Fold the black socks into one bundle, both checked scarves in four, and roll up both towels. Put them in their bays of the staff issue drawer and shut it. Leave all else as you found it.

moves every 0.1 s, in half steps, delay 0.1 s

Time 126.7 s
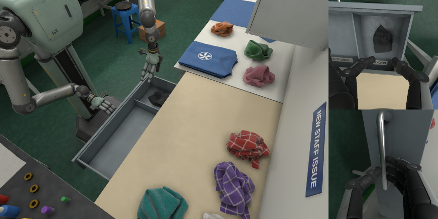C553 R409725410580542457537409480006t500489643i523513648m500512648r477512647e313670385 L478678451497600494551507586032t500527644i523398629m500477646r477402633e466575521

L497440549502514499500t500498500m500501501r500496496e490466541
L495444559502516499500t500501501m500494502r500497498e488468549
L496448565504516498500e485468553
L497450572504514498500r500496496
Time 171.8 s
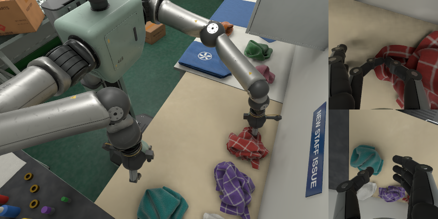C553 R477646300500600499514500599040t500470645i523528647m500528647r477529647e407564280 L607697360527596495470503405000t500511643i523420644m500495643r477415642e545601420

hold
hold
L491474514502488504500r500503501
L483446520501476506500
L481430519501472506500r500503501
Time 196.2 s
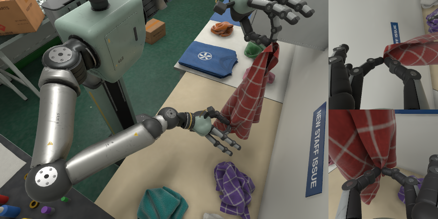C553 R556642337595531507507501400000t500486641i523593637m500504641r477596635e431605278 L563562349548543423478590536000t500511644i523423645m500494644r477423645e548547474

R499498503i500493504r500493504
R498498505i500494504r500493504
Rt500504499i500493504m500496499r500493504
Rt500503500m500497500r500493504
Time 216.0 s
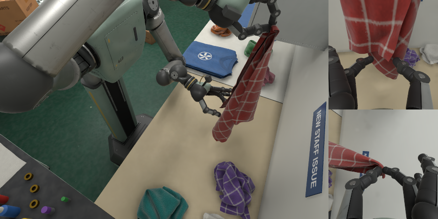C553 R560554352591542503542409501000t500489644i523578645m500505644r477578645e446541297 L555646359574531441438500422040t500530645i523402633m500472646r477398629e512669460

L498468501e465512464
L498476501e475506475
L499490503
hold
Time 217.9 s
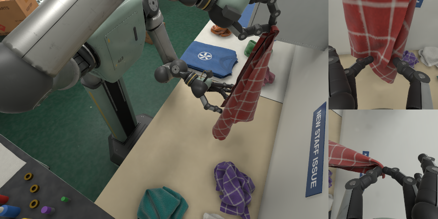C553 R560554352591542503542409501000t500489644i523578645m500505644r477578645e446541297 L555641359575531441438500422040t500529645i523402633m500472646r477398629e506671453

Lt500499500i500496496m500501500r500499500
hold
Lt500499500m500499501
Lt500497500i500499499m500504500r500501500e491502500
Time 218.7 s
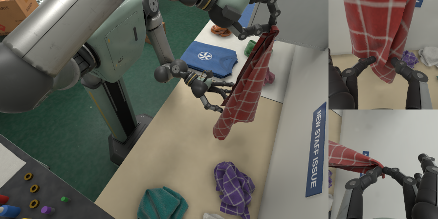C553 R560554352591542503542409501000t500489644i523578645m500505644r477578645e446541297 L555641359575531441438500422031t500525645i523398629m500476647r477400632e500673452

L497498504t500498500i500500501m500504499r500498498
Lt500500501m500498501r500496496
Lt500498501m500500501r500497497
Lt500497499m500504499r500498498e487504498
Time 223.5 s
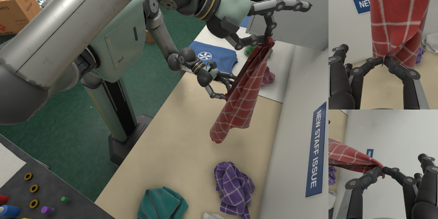C553 R558559347588547505547412503000t500489644i523578645m500505644r477578645e443544294 L560637369567532434426521436000t500510644i523422645m500493645r477422645e506671474

R494506492 L502488512509510491500e447520485
R494506494499500503500 L503488510507512492500e445520459
R494506494499498503500 L505494513508510494500
R495506496 L506494515510510493500
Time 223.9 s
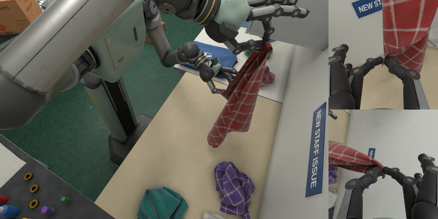C553 R557560345587549505549413503000t500489644i523578645m500505644r477578645e442546293 L562633372564532431424529442000t500510644i523422645m500493645r477422645e496675473

R494506494499500503500e494500497 L506494515510510493500
R494508494499500503500e495500498 L508494516511512494500e525490423
R494508494499498503500e495506496 L510496519512512493500e567478451
R494512494500498504500 L512492523514512493500e603468511
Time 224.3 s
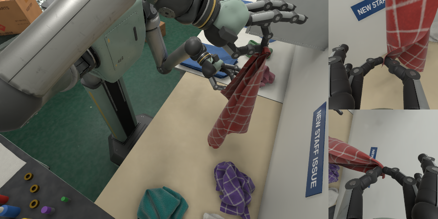C553 R556562344586550506550414504000t500489644i523578645m500505644r477578645e441546292 L564632375561533428422536450000t500510644i523422645m500493645r477422645e494675459

R494512494500498504500 L516490526516514492500e628454575
R494514492498498505500 L520486530519518488500e631434607
R493520490498498505500 L520482534520520487500e612426606
R492522489500496504500 L521476536520522487500e588424589
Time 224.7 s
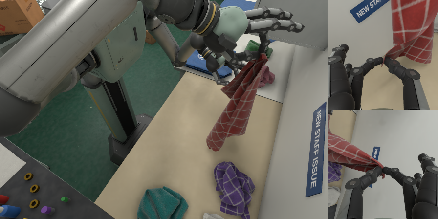C553 R555565342584553507553415505000t500489644i523578645m500505644r477578645e440548291 L568630380556537426420547463000t500510644i523422645m500493645r477422645e517666470

R492522489500496504500 L521476532520522487500e566430574
R493522488498498505500 L520476530519522485500e551434566
R494522489498498505500 L520474530519522485500e543434561
R494522492499496507500 L521474532518520486500e534434556
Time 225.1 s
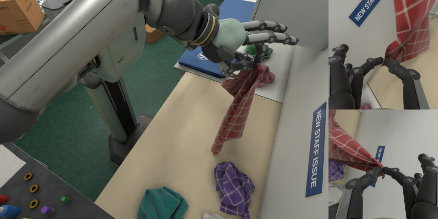C553 R554571339582556509556417507000t500489644i523578645m500505644r477578645e438550289 L572625387549542424422560484000t500510644i523422645m500493645r477422645e533650488

R494522492499496507500 L521472532519520485500e531432554
R495524491498498505500 L519472528519522485500e527432547
R495526491500498504500 L521472527519522485500e524432542
R495528491500498504500 L522474529520520487500t500480489e520434537
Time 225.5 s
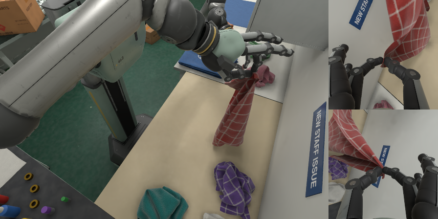C553 R553576337579560510560420509000t500489644i523578645m500505644r477578645e438552288 L577620393542548423428570505000t500509643i523422645m500495644r477422645e540635500

R495528491498498505500 L521470527518520486500e516436530
R494528492499496507500 L520468525518522486500e516434526
R494528494499496507500 L520470525519522485500e515436519
R496528493500498504500 L523466526519520485500e514438513
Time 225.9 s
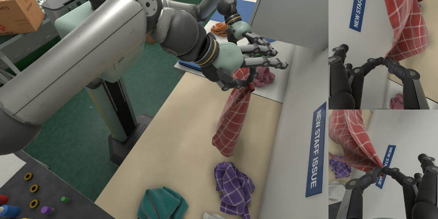C553 R553582335576564512563423510000t500489644i523578645m500505644r477578645e437555286 L582614399535555424439575526000t500508643i523422645m500495644r477422645e544620507

R496530493500498504500 L522468525519520485500e514440506
R494532494498498505500 L519468524519520485500e514442501
R496532493498496505500 L521466523519520485500e512444501
R497532495498496505500 L521464523518520486500e508438503
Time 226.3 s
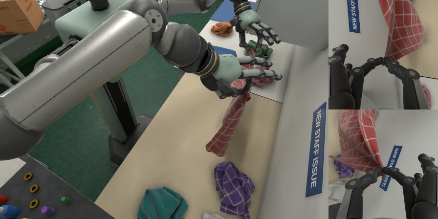C553 R552590334573567513566426512000t500489644i523578645m500505644r477578645e438557285 L587608404530562428453576546000t500508643i523422645m500495644r477422645e547607510

R497534495499498507500 L521464523519520485500e506428503
R495534496499498507500 L520464521519520485500e505428502
R496526497500498504500 L516470517515516490500e503442501
R497514499 L507484510508508494500e501470497
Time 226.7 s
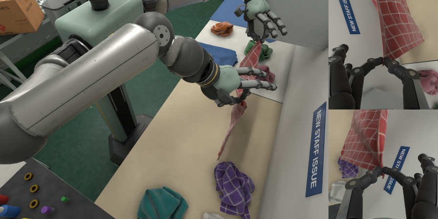C553 R552597333570570514569429514000t500489644i523578645m500505644r477578645e439559284 L593601409527569433470572562000t500508643i523422645m500495644r477422645e548592511

Le500492500
hold
hold
hold
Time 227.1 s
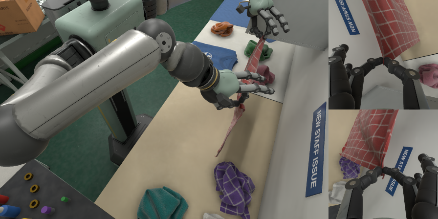C553 R552599332569571514570430514000t500489644i523578645m500505644r477578645e439560284 L594599410527571434474571566000t500508643i523422645m500495644r477422645e547588511

hold
hold
L496498497
hold
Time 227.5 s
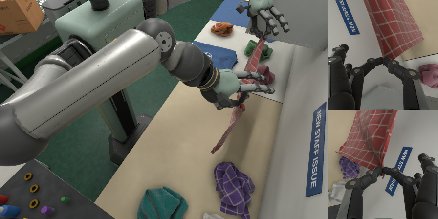C553 R552599333569571514570430514000t500489644i523578645m500505644r477578645e439560284 L594599410527571434474571566000t500508643i523422645m500495644r477422645e547588511

hold
hold
hold
hold
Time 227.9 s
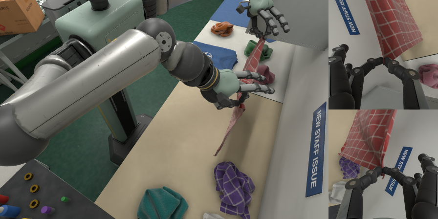C553 R552599333569571514570430514000t500489644i523578645m500505644r477578645e439560284 L594599410527571434474571566000t500508643i523422645m500495644r477422645e547588511

hold
hold
hold
hold
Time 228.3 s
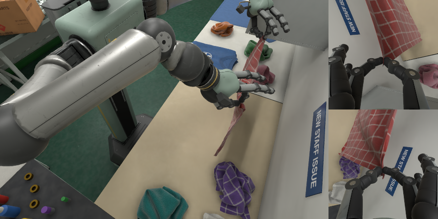C553 R552599333569571514570430514000t500489644i523578645m500505644r477578645e439560284 L594599410527571434474571566000t500508643i523422645m500495644r477422645e547588511

hold
hold
hold
hold
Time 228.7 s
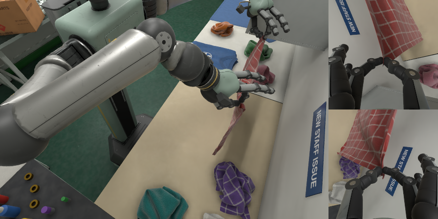C553 R552599333569571514570430514000t500489644i523578645m500505644r477578645e439560284 L594599410527571434474571566000t500508643i523422645m500495644r477422645e547588511

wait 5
R499512498
R500524496 L500500500
R500530496 L504502498e498490501
R498528496 L502502499e496486502
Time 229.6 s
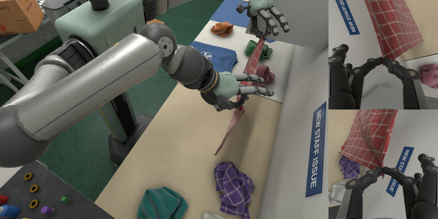C553 R553602332569571514570430514000t500489644i523578645m500505644r477578645e439562284 L594599410527571434474571566000t500508643i523422645m500495644r477422645e547588511

R499530498 L500500500e497492504
R497528499 L498502501e498494501
R497528499 L498504501e497496504
R497526499 L498504501e497496506
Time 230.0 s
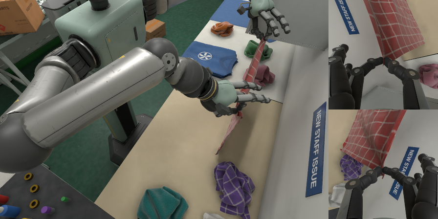C553 R553608332569571514569429514000t500489644i523578645m500505644r477578645e439565283 L595600410527571435474571566000t500508643i523422645m500495644r477422645e547586512

R497524499 L498506501e497496506
R497524499 L498504501e498496501
R494526501497500504500 L495506503504500503500e503496496
R492524502497500508500 L493510504506500503500e503486492
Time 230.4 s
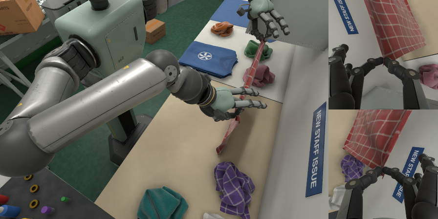C553 R553614332569571514569429514000t500489644i523578645m500505644r477578645e439567282 L595601410527571434474571566000t500508643i523422645m500495644r477422645e545585514

R491522505498500510500 L488512504508500503500m500529481e502486495
R486522507498500510500 L486514507508500503500e503490492
R482518509497500508500 L481516508508502503500e499488498
R478520509497500508500 L478522509509502504500e496486505
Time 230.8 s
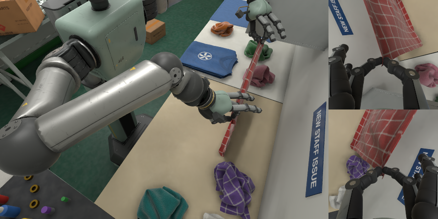C553 R551620332564575513574434515000t500489644i523578645m500505644r477578645e441567283 L594604411525575439472566569000t500507643i523422645m500495645r477422645e545583514

R474520511497500508500 L474522511509500504500e493486508
R473520514498500510500 L473524514508498503500e491488509
R472520515498500510500 L472526515508500503500e491490509
R473516514499500507500 L472526515508500503500t500482490e492488506
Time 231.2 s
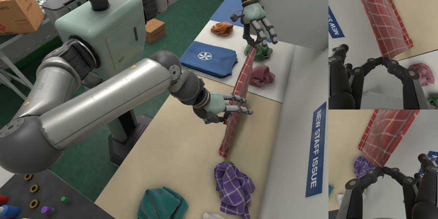C553 R546625335559580512578440516000t500489644i523578645m500505644r477578645e443567283 L589610413523579443471561574000t500507643i523422645m500495645r477422645e544580516

R482510509 L481516508505500502500
R492502502499500503500 L492504502
hold
hold
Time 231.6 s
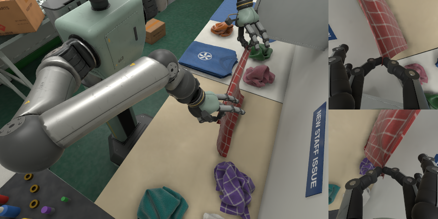C553 R543627337556582511580443516000t500489644i523578645m500505644r477578645e443567283 L585614415522582447470558576000t500507643i523422645m500495645r477422645e542579518

hold
hold
R496498502 L496498500
hold
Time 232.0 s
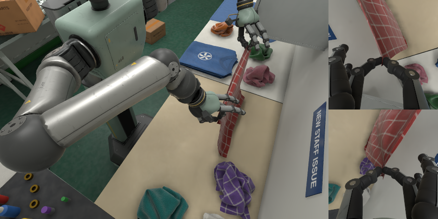C553 R543627337556582511581443516000t500489644i523578645m500505644r477578645e443566283 L585614415522582447470558576000t500507643i523422645m500495645r477422645e542579518

hold
hold
B498500500
B487500500
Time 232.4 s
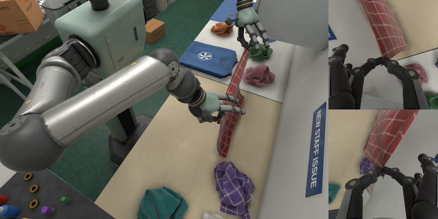C553 R543627337556582511581443516000t500489644i523578645m500505644r477578645e443566283 L585614415522582447470558576000t500507643i523422645m500495645r477422645e542579518

B471500500
L488492504500500500500 B457500500
B453500500
B455500501
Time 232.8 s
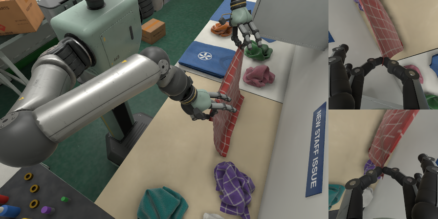C553 R534628342555582512581443516000t500489644i523578645m500505644r477578645e434566288 L577614420521582447470557576000t500507643i523422645m500495645r477422645e533579523

B467500501
B485500500
hold
hold
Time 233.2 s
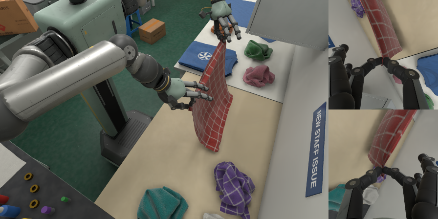C553 R519626350556582511580443517000t500489644i523578645m500505644r477578645e421567296 L561613428522582447470558576000t500507643i523422645m500495645r477422645e520579529

hold
hold
L486490507
hold
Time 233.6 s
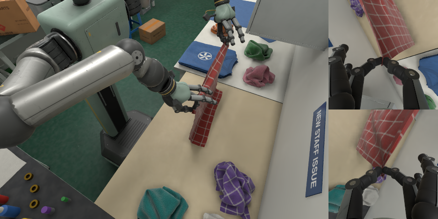C553 R522628348555582512581443516000t500489644i523578645m500505644r477578645e422566295 L564614427521582447469557576000t500507643i523422645m500495645r477422645e521579529

hold
hold
hold
hold
